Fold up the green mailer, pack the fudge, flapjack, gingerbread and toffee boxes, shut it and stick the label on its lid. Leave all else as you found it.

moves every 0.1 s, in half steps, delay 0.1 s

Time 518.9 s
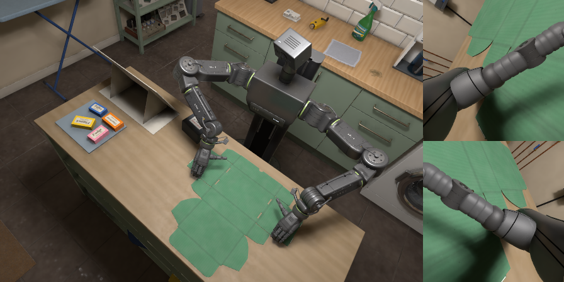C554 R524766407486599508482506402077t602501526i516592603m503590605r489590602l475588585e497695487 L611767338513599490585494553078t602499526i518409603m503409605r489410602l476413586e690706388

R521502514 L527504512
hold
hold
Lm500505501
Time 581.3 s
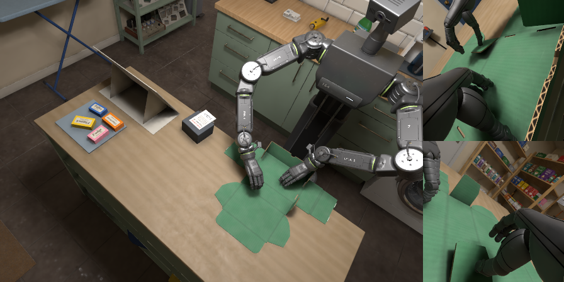C554 R582756386516592464533461414043t515510606i517565605m503565605r490565602l476568592e567686484 L627766399501600500594498534081t512509604i518412605m504409605r490411602l476413586e700679371

R492408523514508505500t499502499 L498464504502508494500m499502501
R488424525517500507500t498504499 L493468507502522496500
R484446525517488511500 L485478509500534496500e488474499
R478472520517476513500 L479486510500542496500e480478502
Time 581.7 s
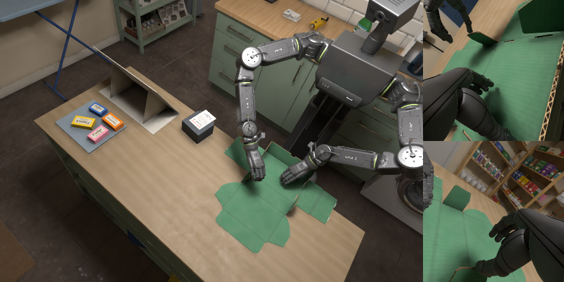C554 R581744390512595471534469411040t513512605i517565605m503565605r490565602l476568592e563669484 L626761399504600501597495525081t512510603i518412605m503411606r490411602l476413586e698673370

R474488518517466515500t499501500 L473490510500546496500e474474504
R475498516517460515500 L471492510500548496500e469472506
R475502516517456517500 L471492510500548496500e461468509
R476502518517456517500 L469492510500548496500e451464514
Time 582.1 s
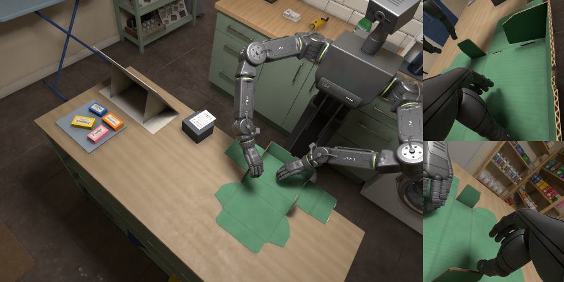C554 R576743393509598482554480418039t513513605i517565605m503565605r490565602l476568592e565663479 L621760401507600500600493499081t512510603i518412605m503411606r490411602l476413586e693669371

R476504518517458517500e517502463 L469492510500546498500e440458517
R481518514515466513500e514522471 L473492508502540498500e442460519
R487532513511474511500e512540477 L479492506500530500500e454466518
R493528509507484507500 L488494503e469476514
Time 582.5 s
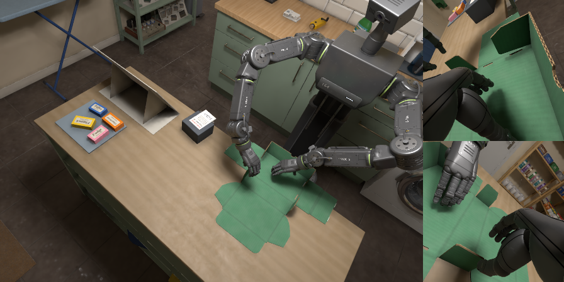C554 R572746395504600491571491430039t513513605i517565605m503565605r490565602l476568592e567664475 L617759402509600498597491476081t512510603i518412605m503411606r490411602l476413586e686663374

R500518506 L496496502500508500500e481490509
Le490492505
hold
hold
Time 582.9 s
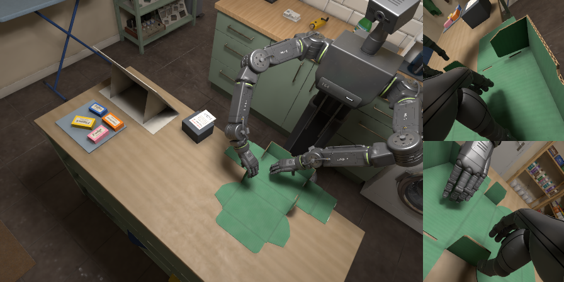C554 R572748396502600493573493432039t513513605i517565605m503565605r490565602l476568592e568667474 L616759402509600498596491473081t512510603i518412605m503411606r490411602l476413586e684661374

L502500504
R502504502t500505500i500495500m500495500r500495500l500495500 L502510504
R502516502 L504526504
R504526502t500505500m500495500r500495500l500495500 L506538504e514556495
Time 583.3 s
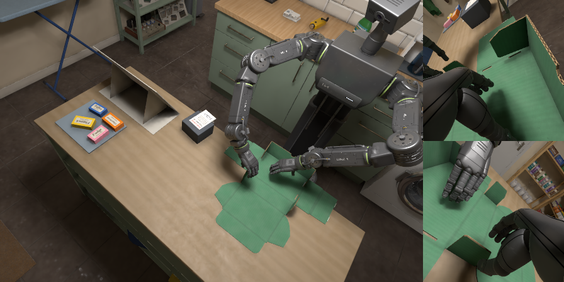C554 R572749396502600493573493432032t513516605i517561605m503562605r490562602l476564592e568667474 L616760402509600498596491473081t512510603i518412605m503411606r490411602l476413586e684663374

R504532502t500505500i500496500m500495500r500495500l500495500 L506540502
R506534504t500505500i500496500m500495500r500495500l501495500 L506534500
R504534504t500505500i500496500m500495500r500495500l501495500 L504526500e510536499
R504530504t500505500i500496500m500495500r500495500l500495500 L502518502e510530499
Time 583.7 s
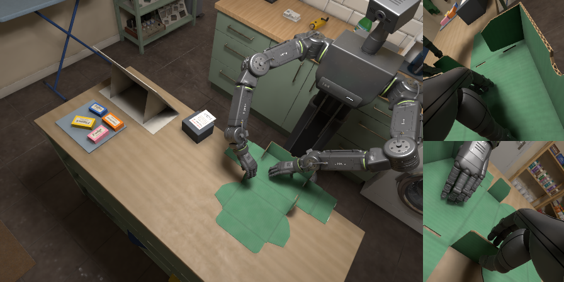C554 R573754396502600493573493432022t513522605i517557605m503556605r490556602l477558592e569671473 L616765402508600498596492473081t512510603i518412605m504412605r490411602l476413586e686670374

R502520502t500505500i500496500m500495500r500495500l500495500 Le500522502
Rt500505500i500496500m500495500r500495500l500495500 Lm500498500
Rt500505500i500495500m500495500r500494500l500495500
Rt500505500i500495500m500495500r500494500l500495500
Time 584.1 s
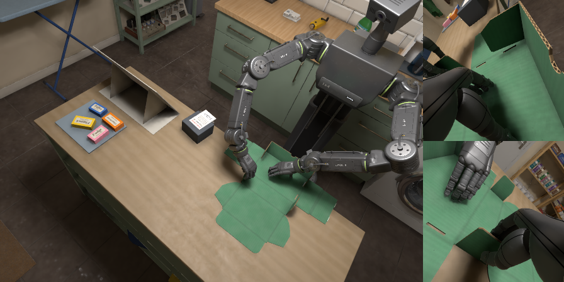C554 R573757396502600493573493432011t513528605i517552605m504550605r490550602l477552592e569674472 L616766402506600498596494473081t512510603i518412605m504412604r490411602l476413586e688673373

Rt500506500i500495500m500495500r500494500l500495500 Lm499497502
Rt500506500i500495500m500495500r500494500l500494500
Rt500503500i500495500m500495500r500499499l500495500
Rt500501499i500495500
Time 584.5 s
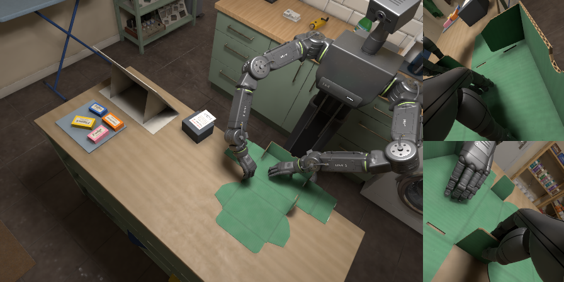C554 R573757396502600493573493432002t513531606i517546605m503545606r490545603l476546592e569674472 L616766402506600498596494473081t512510603i518412605m504412605r490411602l476413586e688673373

Rt500507498i500499499m500499499r500498499l500496500 Lm499496501
R503496506498500502500t501512496i500498498r500499500
R511488515496500504500t501516495i500497498m500498498
R520482526492500505500i500496498m500496498r500497499 Lm498495502
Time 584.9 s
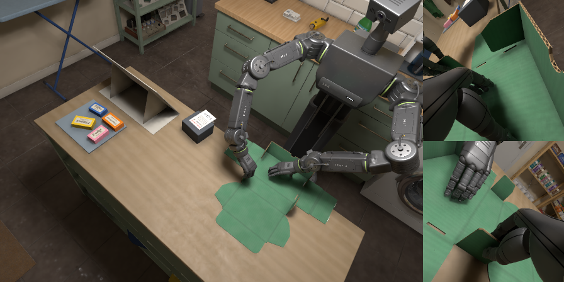C554 R573756397501600492573494432000t512533605i518544604m503545606r489546603l476542592e568673473 L616766402506600498596494473081t512510603i518412605m504412605r490411602l476413586e688673373

R527478534489502507500
R531480541489502509500t503513495i499495498m501495497r501495498 Lm498494501
R534484545489502509500t505513495
R536490547489500509500 Lm497493500
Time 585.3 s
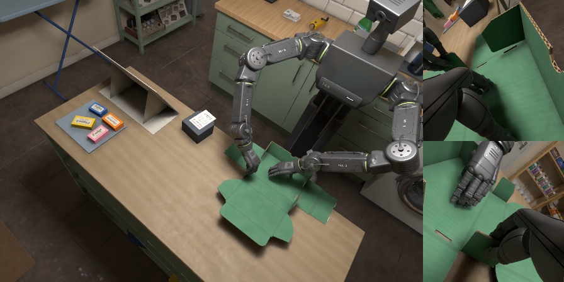C554 R577754402496599486573493432000t510533605i517544604m504545605r489546603l476542592e564666480 L616765402505600499596495472081t512510603i518412605m505412606r490411602l476413586e688673373

R538496549489500509500r500496498
R538506549489500509500
R536514547489500509500t507514495m500496498r500497499l501500500
R534524545491500507500 Lm496494500
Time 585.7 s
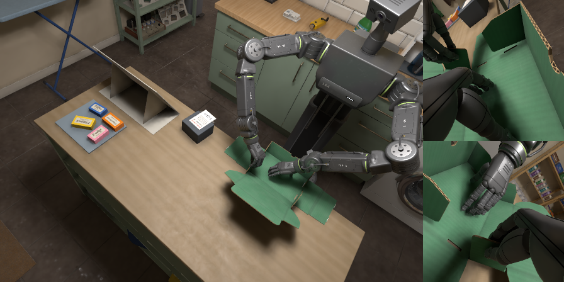C554 R582753409490597479573493432000t510533605i517544604m504545605r489546602l474542592e562663487 L616765402505600499596494472081t512510603i518412605m504411605r490411602l476413586e688673373

R529532540494502505500l505499499 Lm496494500
R523540534500500500500 Lm496494500
R516544525509500493500m500496499l511498499 L502514500
R511552517515500487500t502514495i500496499l507499500
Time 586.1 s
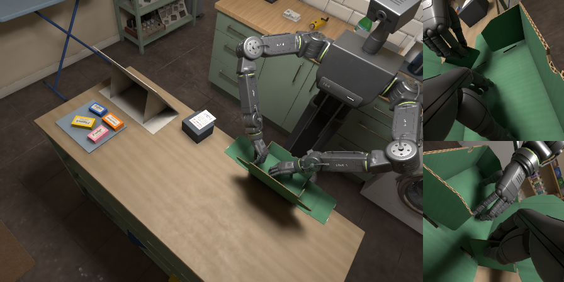C554 R587757414487596476574493433000t512533605i517544604m504544605r489545602l473544592e561664489 L616766402505600499596494472081t512510603i518412605m503408605r490411602l476413586e688673373

R502548506519500486500m500497499l502498499
R498544500519500486500i500495498l495499499
R496542498519500486500 Lm497497500
R494536498521496484500t500512496i500493497m500495498l496499500 Lm497498501
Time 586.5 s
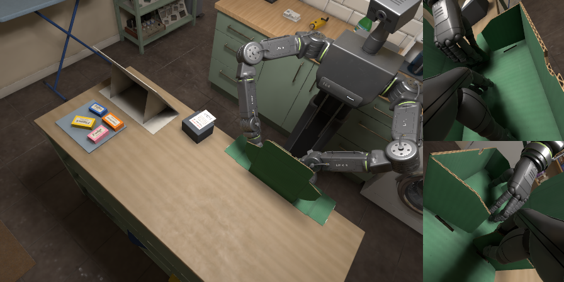C554 R588763415495599486574494433000t514535604i517546605m504545605r489545602l473544592e562669486 L616766402505600499596494472081t512510603i518412605m503408605r490411602l476413586e688673373

R492526495526492480500
R492518495530488476500 Lm498499501
R495512494532486473500l495499500e524538458
R495510494528486476500e523538466 Lm498499501
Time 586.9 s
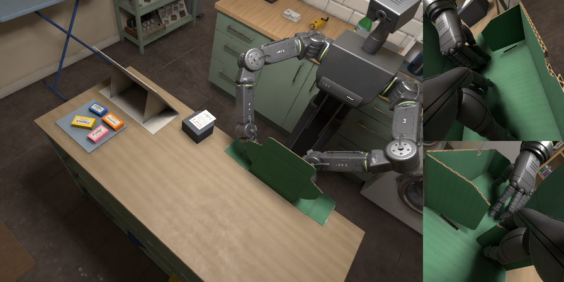C554 R587765415507600500577495436000t512534604i518546605m503544605r489544602l475544592e565673481 L616765402505600498596494472081t512510603i518412605m503409605r490411602l476413586e688673373

R496510496519492484500e516532477
R496510498 Lm498500501
hold
Rt502512496 Lm499500501
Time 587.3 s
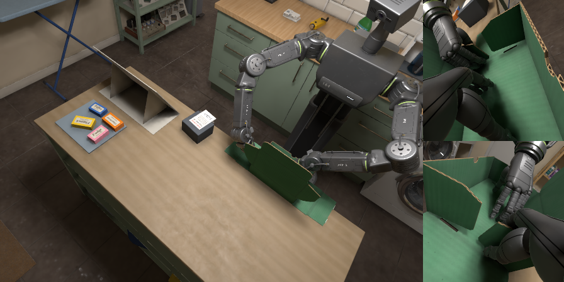C554 R587765414513599507579494439000t512534605i518546605m503544605r489543602l475544593e566676478 L616766402505600498596494472081t512510603i518412605m503409605r490411602l476413586e688673373

R498510500 Lm499501501
L502506500
L502472500e504482496
L502428500e513454491
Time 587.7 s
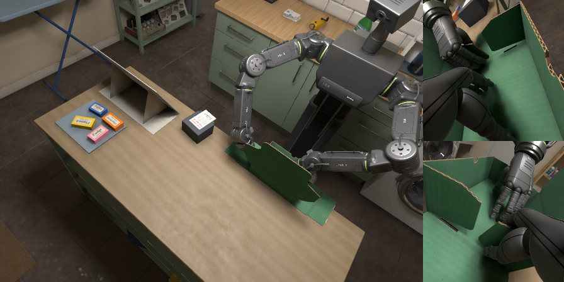C554 R587765414513599508579494439000t513534605i518546605m503544605r489543602l475544593e566676478 L616765402507600498596493472081t512510603i518412605m503409606r490411602l476413586e688673373

L500388500m500502500e519424488
L506374498e523408490
Rt500510496i500496499m500499500l504496499 L525390488500496500500m501501499e543418487
L549418470500492504500e570440484
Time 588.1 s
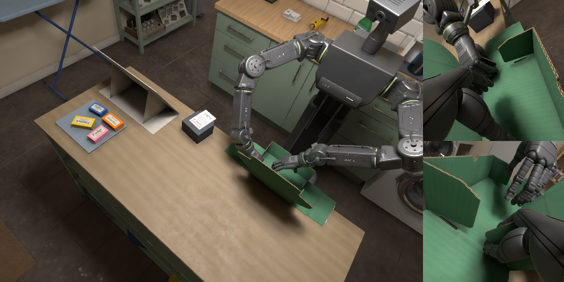C554 R587766414513599508579494439000t513537604i518545605m504541604r489543602l472545593e566676478 L617748401508600498596492473081t512510603i518412605m503411605r490411602l476413586e693661371

L572454450501486508500e608482477
Rt501510496i499495498 L592480431501482510500e632514479
L605498422501480512500
L609504419501480512500e653528496
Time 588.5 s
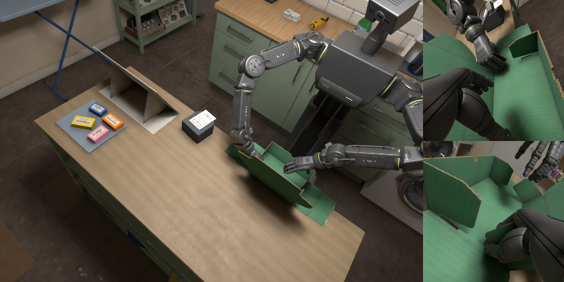C554 R587766414513599509579495439000t513537604i518545605m504541604r489543602l476542592e566676478 L629742391503600499598497482081t512510603i518412605m503411605r490411602l476413586e712660367

L611506419501480512500e648528508
L609506417501480512500e643528522
L609508419501480512500e634524531
L609506417501478512500e623518538
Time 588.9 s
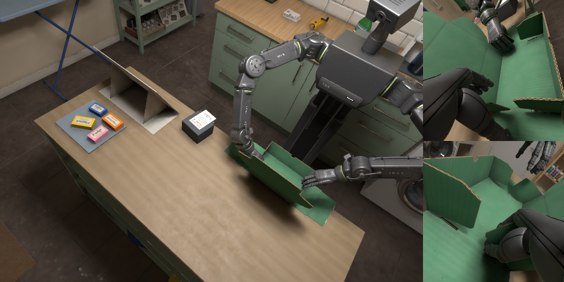C554 R587766414513599509579495439000t513537604i517545605m504541604r489543602l477542592e566676478 L646743378495600500600505493081t512510603i518412605m503411605r490411602l476413586e736664370

L609506417501478512500e615518545
L603508416501478510500
L581514418502476506500
L551524422502472498500
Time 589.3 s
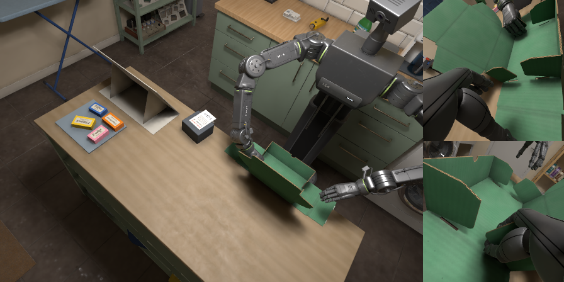C554 R587766414513599509579495439000t513537604i517545605m504541604r489543602l477542592e566676478 L662744364489599500599511505081t512510603i518412605m503411605r490411602l476413586e753667376

L504540426503468488500
L468554429504466480500
L449564440502468476500
L450570452502472478500
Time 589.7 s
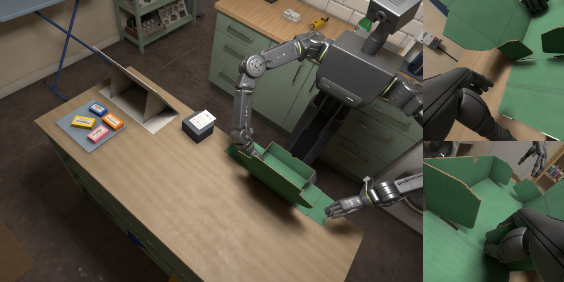C554 R587766414513599509579495439000t513537604i517545605m504541604r489543602l477541592e566676478 L661752352497600501597502523081t512510603i518412605m503411605r490411602l476413586e745669373

L464572469
L479568484
L490558495498496498500
L498544502
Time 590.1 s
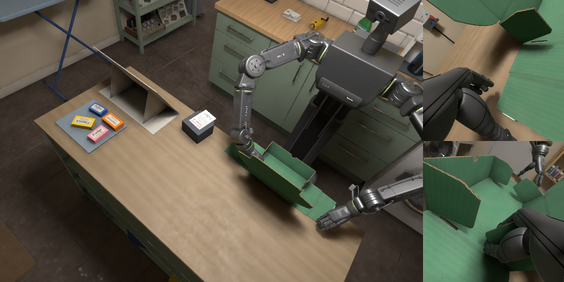C554 R587766414513599509579495439000t513537604i517545605m504541604r489543602l477541592e566676478 L657763348503600502595496530081t512510603i518412605m503411605r490411602l476413586e735674370

L501532508
L507520515
L514512521500498500500
L524510530500496498500m501500501
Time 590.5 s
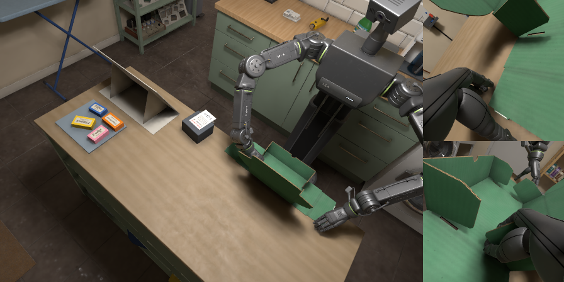C554 R587766414513599509579495439000t513537604i517545605m504541604r489543602l477541592e566676478 L658767349503600501595497531081t512510603i518412605m501409604r490411602l476413586e735676370

L525508534500494498500
L523506534500492498500m503506502
L518506526m503508503
L511504515m503510503
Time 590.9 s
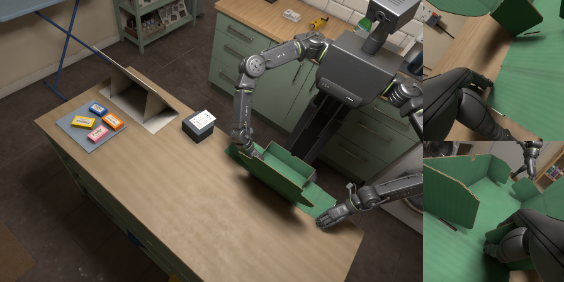C554 R587766414513599509579495439000t513537604i517545605m504541604r489543602l477541592e566676478 L661767353502600500594498535081t512510603i518412604m503405604r490411602l476413586e741679373

L503498506m502511503
L502488502m502512502
L506474500500506504500m501512502e508476499
L514456499497512512500m500508501
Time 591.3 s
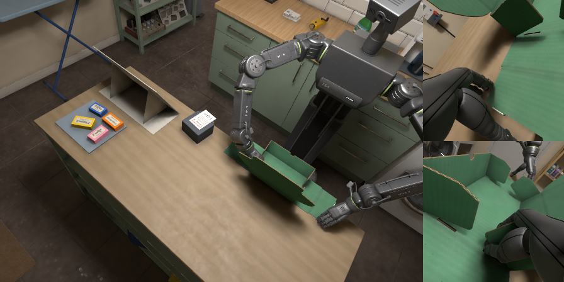C554 R587766414513599509579495439000t513537604i517545605m504541604r489543602l477541592e566676478 L662766353502600501594498534081t512511603i518412605m505415606r490411602l476413586e742678373

L522440500494520522500m499498500
L528436502494524528500m498494499e551456516
L522450502494520524500e539462513
hold
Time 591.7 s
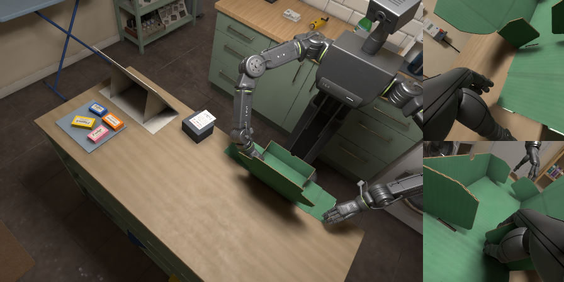C554 R587766414513599509579495439000t513537604i517545605m504541604r489543602l477541592e566676478 L665757353489599498597511523081t512510603i518412605m503412606r490411602l476413586e750671375

L504488500
hold
hold
L500498504
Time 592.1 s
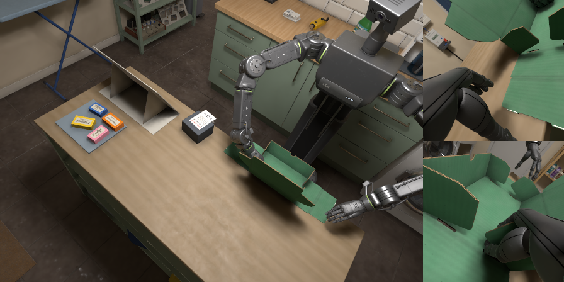C554 R587766414513599509579495439000t513537604i517545605m504541604r489543602l477541592e567676478 L666755352486599498597514521081t512510603i518412605m503411605r490411602l476413586e750670375

hold
Rt501507497i500497498m500502500r500501500l500501500 L493482509499502508500t500496501i500506501m500505500r500505500l500504502
Rt500495500i500506500m500509501r500509501l498509501e504506498 L480452520496504522500t500490501i500511501m500511500r500510500l500508504e527504514
Rt500481501i500513500m500519502r500519501l499519501e504506498 L463432533493510532500t500486501i500511500m500512500r500511500e531510519
Rt499477501i500516501m500521502r500516500l500521500 L444430546493518534500t500487500m500512500r500511500l500504502
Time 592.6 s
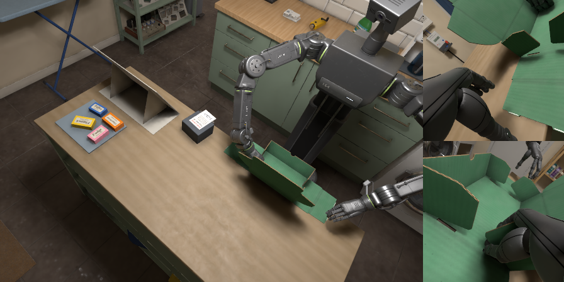C554 R587766414513599509579495439000t513535604i518547605m504545604r489547602l476546592e566676478 L664751354480598497596520520072t513504604i518421607m503419605r490418602l476418589e754670377

Rt499480501i500515501m500518501r500516500 L425442556492524529500t500488500i500506499m500512500r500511500l500504502
Rt500486500m500514499l501508499 L409458563492530525500t500494500i500510500m500511500r500511500l500509502
Rt500489500m500507499r500505500l501505499 L398470568490534523500t500494500i500504500m500501500r500506500l501510502
Rt500489500m500501500r500501500 L396476570488536519500t500498500m500502500r500501500l500503500
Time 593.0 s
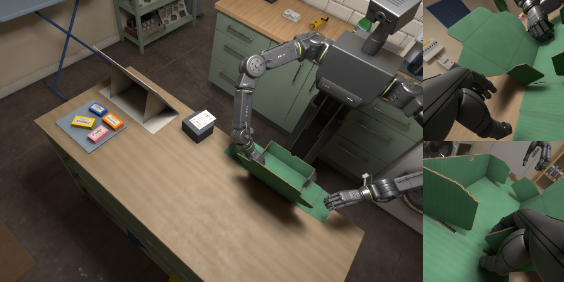C554 R587766414514599509579495439035t513518604i518564606m504567605r489566602l476565592e566676478 L652742362465594496593535507047t513491604i518431606m503433605r490431602l477426592e750671375

Rt499490500m500497501 L411482561487538511500t500496500i500503500m500502500r500502500l500504500e462572495
L434488547484538499500i500504500e466558497
Rt499492500m500498500 L457496535481538488500t500499500i500502500l500502500e468542497
L470500526477538484500t500498500i500501500m500501500l500502500e463514491
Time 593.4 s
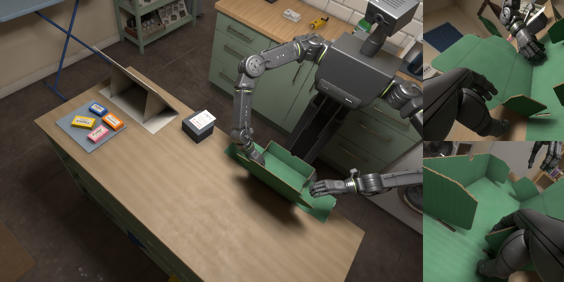C554 R587766414513599509579495439041t513511604i518565606m504566606r489566602l477567591e566676478 L638740370461592496591538485041t513487604i518434606m503434606r490433602l477432592e743677373

L476502520476534480500t500493499i500503499m500503499l500501500e453494484
Rt499497501 L477502516476532478500t500498500i500502500m500501500
Rt499498501 L476502518476532476500t500501500i500501500
L476502518476534476500i500499500m500499500
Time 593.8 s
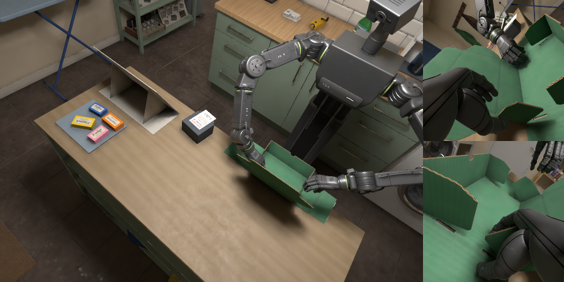C554 R587766414513599509579495439042t512510604i518565606m504565605r489566602l477567591e567676478 L635741373469595491589526463035t513484604i518436605m503436605r490434602l477433592e736676370

Rt500499500 L479512516478530480500
Rt500499500 L483528513483522485500
L489534509489514489500
Rt500500501
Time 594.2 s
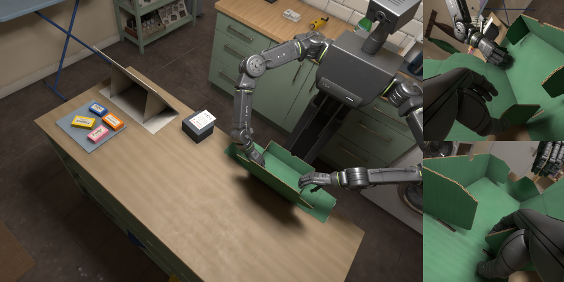C554 R587766414513599509579495439041t513511604i518565606m504565605r489566602l477567591e567676478 L632743375477596484584511448039t513486604i518435605m503435605r490434602l477433592e728676369

hold
Rt500501500 L500504502498502500500
hold
hold
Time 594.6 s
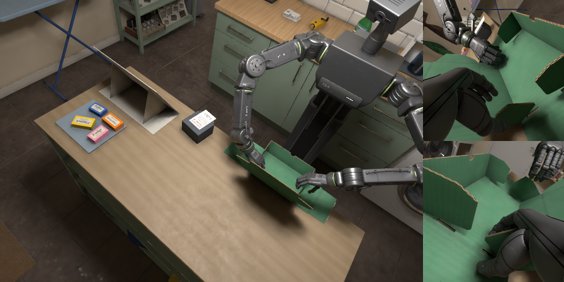C554 R587766414513599509579495439040t513512605i518565606m504565605r489566602l477567591e567675478 L631746375479596483583509445039t513486604i518435605m503435605r490434602l477433592e727677369

Rt500501500
L502500502t500497500i500502500m500502500r500503500l500502500
Rt499502500 L500510500t500495500i500504500m500505500r500505500l500504500
L498522500i500504500r500505500l500504500
Rt500503500 L498530500t500496500i500504500m500505500r500506500l500504500
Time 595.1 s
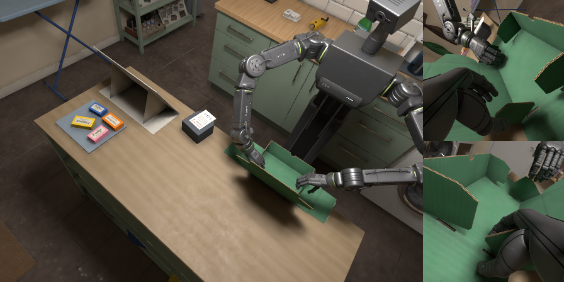C554 R587766414513599509579495439040t513512604i518565606m504565605r489566602l477567591e566676478 L631747375478596483583509445033t513483604i518438605m503438605r490437603l477435592e727678369

L498532500502500498500t500496500i500504500m500505500r500506500l500505500
L498534500t500496500i500504500m500505500r500506500l500505500
Rt500503500 L496530500t500496500i500504500m500505500r500506500l500505500
Rt500504500 L498522500t500496500i500504500m500505500r500506500l500505500
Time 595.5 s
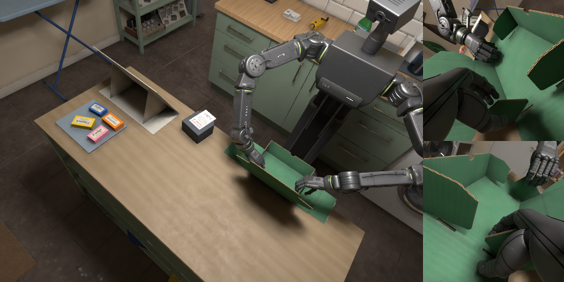C554 R587766414513599509579495439040t513512604i518565606m504565605r489566602l477567591e566675478 L631752375479596484583509445023t513479604i518442605m503444605r490444603l477441592e725681369

Lt500496500i500504500m500505500r500506500l500505500
Lt500496500i500504500m500505500r500506500l500506500
Lt500496500i500504500m500505500r500506500l500506500
Rt500504500 Lt500496500i500504500m500505500r500506499l501506500
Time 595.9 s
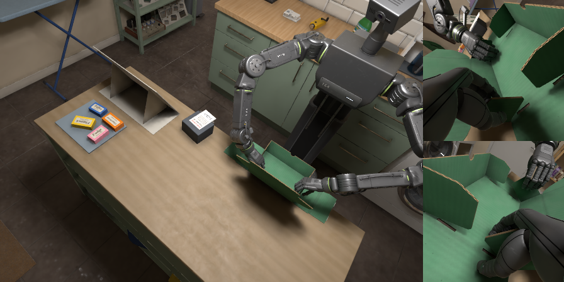C554 R587766414513599509579495439040t513512604i518565606m504565605r489566602l477567591e566675478 L630754375479596484583509445014t513475605i518447605m503450605r490451603l476447592e725682370

Lt500495500i500504500m500505500r500506499l501506500
Rt499505500 Lt500495500i500504500m500505500l500506500
Lt500500499i500504500m500504500r500500499
Lt500501499i500505500m500503500r500500499l500501500
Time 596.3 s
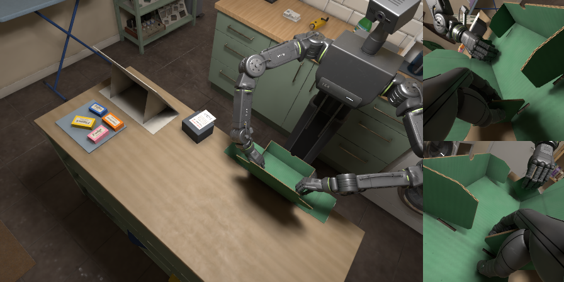C554 R587766414513599509579495439039t513513605i518565606m504565605r489566602l477567591e566675478 L630754375479596484583509445005t513472605i518452605m503456605r490455603l476454592e725682370

Rt500505500 Li500505500
L507506509498500502500i500505500e498492498
L513512517496500504500t500494499i500501499m500501499l500502499e502492498
L516520523494500505500t501489498i500502498m500502499e506498500
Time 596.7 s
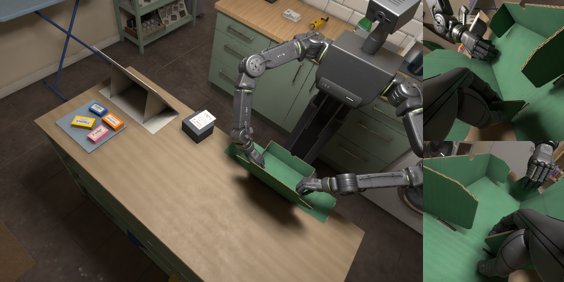C554 R587766414513599509579495438039t513513605i518565606m504565605r489566602l477567591e566675478 L631755375479596483583509445004t512474604i518457606m503458606r490455602l476454592e725681369

L518524524t502486496i499503497m500503498r500501500l501502499
L514530519502500498500t502489497m501504498
L511536513511500493500t503489497i500503499m501507498
L505538506515500487500i500504499m501507497r500502499
